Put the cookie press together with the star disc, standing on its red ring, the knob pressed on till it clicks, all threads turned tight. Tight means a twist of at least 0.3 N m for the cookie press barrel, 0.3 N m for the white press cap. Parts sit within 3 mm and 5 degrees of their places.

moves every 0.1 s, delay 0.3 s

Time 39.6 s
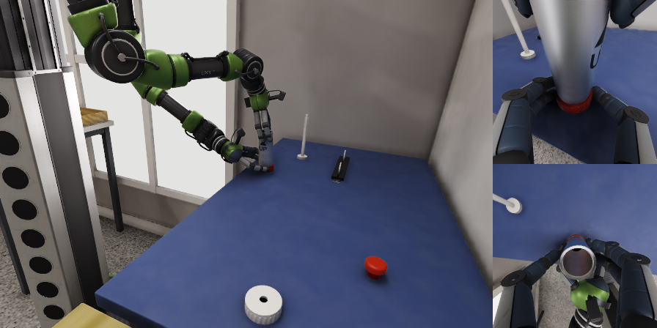C522 R520563471528596497496498400053t500465645i512535646m488537647e432506406 L519588470594534492488509401048t500533645i512470647m488466646e404511499

R500498499501435501500t500499500 L499500502501518500500
R500498498500435501500 L499500502500518500500
R500498497500435501500t500501500i500499500m500498500 L499499502500518500500
R500497498500441501500t500504500i500498500 L499499502500517500500
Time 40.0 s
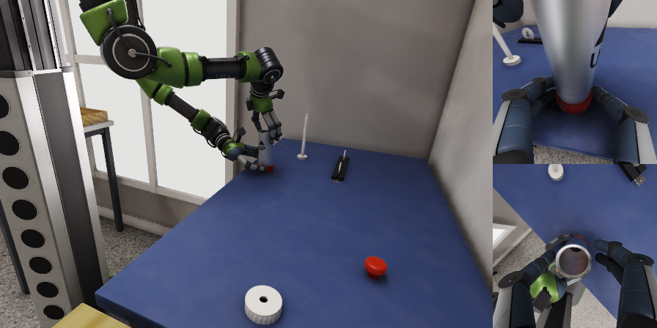C522 R520563471523596518565499424058t500462646i512537646m488538647e444501408 L519588471590534471467510406048t500533645i512469647m488467646e411511500

R499497498500449501500t500502500 L499499502500515500500
R498498499500464501500t500509500i500491500m500491500 L499499501500510501500
R498499499500478500500t500512500i500488500m500488500
R498500499499490500500i500489500m500488500 L499499500500502500500
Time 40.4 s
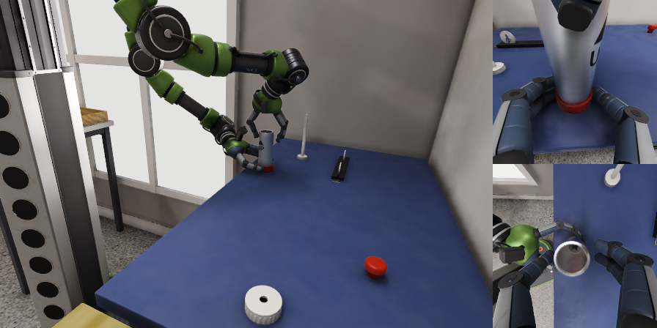C522 R520563471504596529599500486056t500463646i512536646m488537647e461490416 L519589471582534454448510415048t500533645i512469647m488467646e420510502

Rt500506498i500497499m500497499
R498501498499509500500t500518493i500490496m500489496 L499499499500496499500
R498501499500523499500t500529487i500481493m500479493 L499499498500491500500
R498500499500540499500t500528488i500479493m500477492 L499499497500486500500
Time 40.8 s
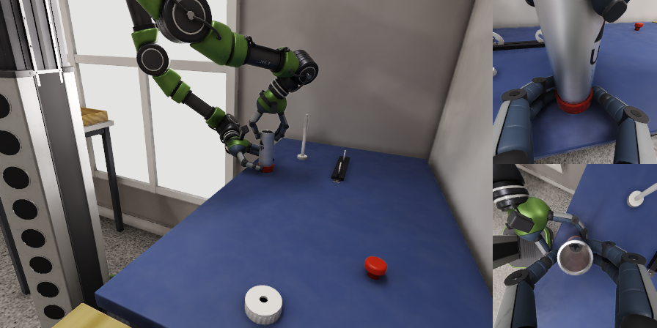C522 R519563471496596529599500513041t500470646i512528647m488529647e465484419 L519589471578534448442509419048t500533645i512469647m488467646e422509503

R497500500501552499500t500530488i500475492m500472491 L498499496500481500500
R497500500501559500500t500529488 L497499496500479500500
R496500501501562501500 L497499496500477499500t500483496i500514496m500515497
R497499502501563501500i500475492 L498498497500477499500t500474492i500521493m500522495
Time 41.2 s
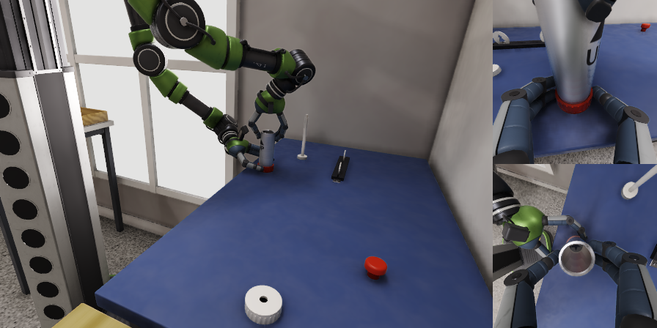C522 R520563471505596528599499485039t500473644i512528646m488530646e456493414 L519589471583534457451509413048t500533645i512469647m488466646e416510501

R498500502502563500500 L499498498500477499500
R499500502502562499500 L499498498500477499500
R499500502502562499500 L499498497500477499500
R499500502501557499500 L498498497500479500500
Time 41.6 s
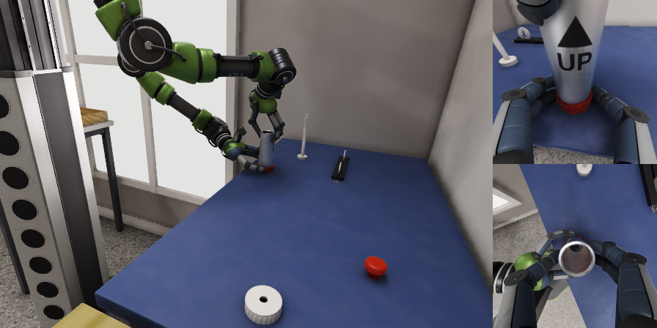C522 R519564471522596517565499424038t500473644i512528646m488530646e441503407 L519589470592534479475510404047t500532645i512469647m488466646e406511499

R500499502501549499500 L498498497500482500500
R500499502502533499500 L498499498500488500500
R500499502502518499500 Lt500479494i500518494
Lt500482495i500517494
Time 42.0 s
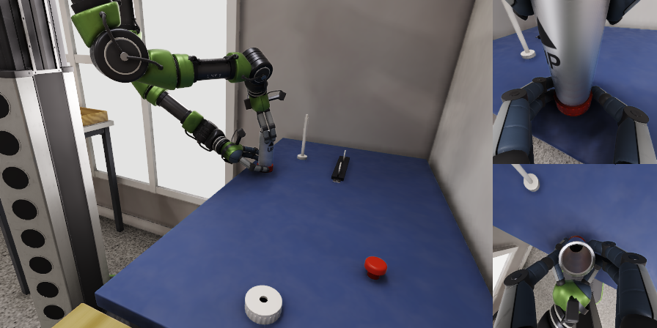C522 R519564471528596499502499400038t500474644i512528646m488530646e432506406 L519589470594534503499510400046t500531644i512470647m488466646e403511500

L498499500t500484496m500522495
Lt500485497i500516495m500521496
R501500500500501499500 Li500515495
Lt500486497m500520496
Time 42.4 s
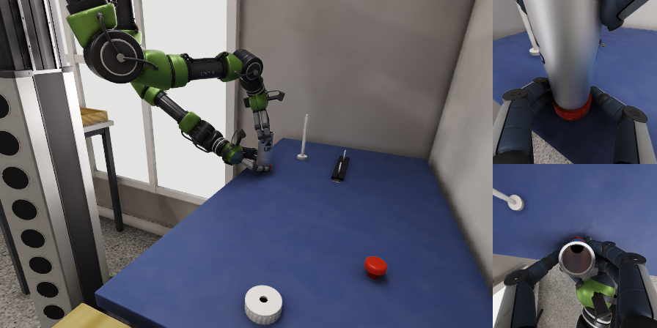C522 R519564472528596494480500402038t500474644i512527646m488531646e431506407 L519589470593535509506510401043t500528644i512471647m488466647e403511500

hold
Li500514495
R501499500t500518495i500485496m500482496 Lt500492498i500509497m500512498
Rt500503500i500497500m500497500 Lt500499500i500501500m500502500
